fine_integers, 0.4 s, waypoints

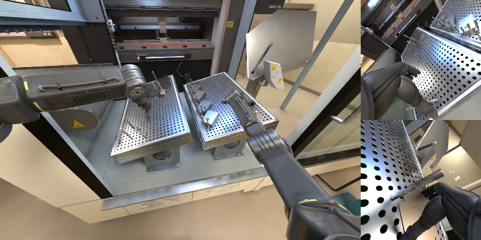R 681 -535 869, -5 -45 -89, 54 -76 36, 81, tips 16 -18 100, 18 89 104, 3 90 105, -11 90 102, -24 88 86. L 585 40 983, 0 0 -100, -100 0 0, 81, tips 13 10 103, 18 -89 104, 3 -90 105, -11 -90 102, -24 -88 86. Camera 139 -15 1283, 77 -15 -62, -19 -98 0
68065,-53460,86898,25873,7511,-2434,8060,1611,-1828,10034,1772,8906,10425,336,8966,10526,-1050,8998,10215,-2364,8790,8573,58488,3986,98332,22200,-22208,-16,8060,1262,1031,10331,1775,-8901,10426,332,-8950,10525,-1056,-9012,10209,-2368,-8785,8576

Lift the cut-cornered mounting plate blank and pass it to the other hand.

68628,-56913,87622,24651,11718,-1157,7696,1083,-270,10564,1776,8898,10428,330,8961,10529,-1056,8989,10218,-2368,8783,8577,58471,3948,98300,22210,-22219,-20,8060,1262,1031,10331,1775,-8901,10426,332,-8950,10525,-1056,-9011,10209,-2368,-8785,8576
